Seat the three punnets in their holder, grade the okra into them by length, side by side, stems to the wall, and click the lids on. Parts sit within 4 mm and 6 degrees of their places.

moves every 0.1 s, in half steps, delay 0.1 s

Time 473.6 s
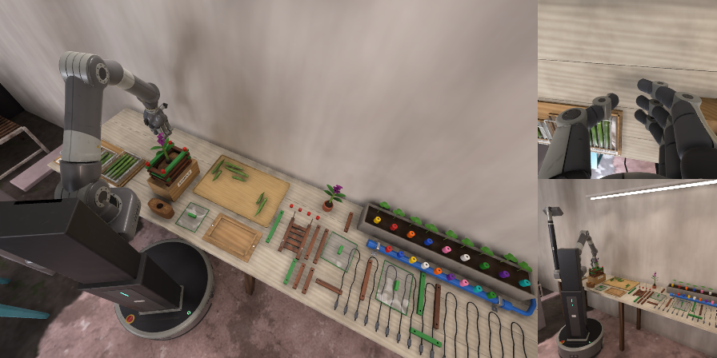C554 R371747499490599505589511456029t500473676i530525678m500525679r470525679e373611424

R624498474498500498500
R620500464498498496500
R618502458
R616506450
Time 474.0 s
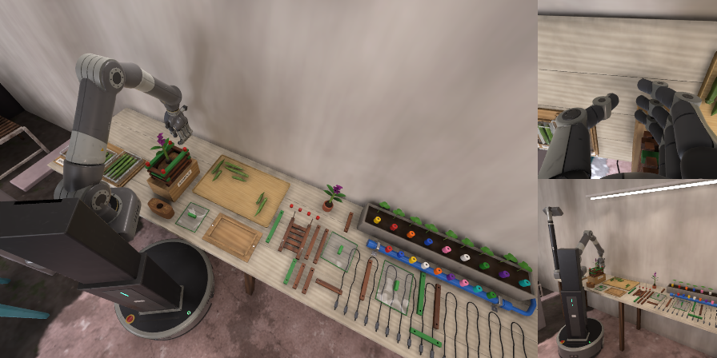C554 R395747494491600504590510457029t500473676i530525678m500525679r470525679e382611421

R616508444498500496500
R610510440e552500476
R606510436498500496500e556502472
R606512430e552504472
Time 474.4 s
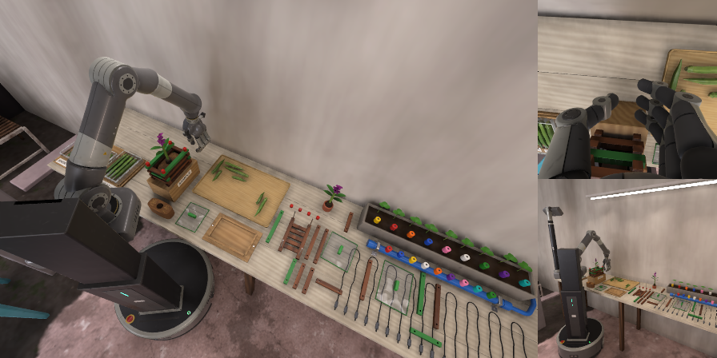C554 R421749482493600503590508457029t500473676i530525678m500525679r470525679e394611416

R604512426498500498500
R602514424
R600514424500500496500
R598514424500500496500
